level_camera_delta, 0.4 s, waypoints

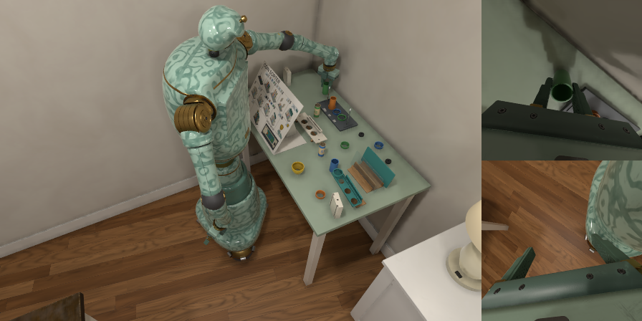R -263 1447 726, -40 91 7, 49 15 86, 110. L 407 1139 1483, 1 100 1, 71 0 -70, 36. Base. Camera 1956, -6 77 64, 100 8 0

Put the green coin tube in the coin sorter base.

R500500500 L504373458500482499491 B500500500
